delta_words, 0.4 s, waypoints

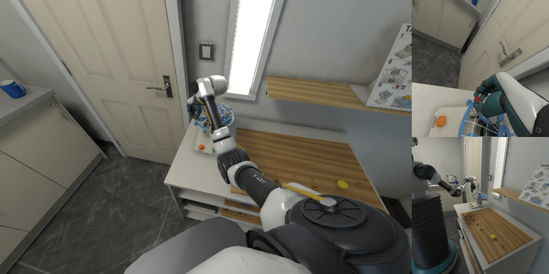R -52 490 585, 0 100 -1, -79 0 61, 5, tips 15 35 124, 24 56 126, 6 53 125, -10 42 57, -21 41 52. Base. Head -26 47. Camera 705, 0 74 67, 100 -1 0

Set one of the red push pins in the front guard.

R right 1 down 26 away 1 tipnear 4 tipleft 2 close 5t501509497i498493498m500498499r500501499l500501499 B500500500
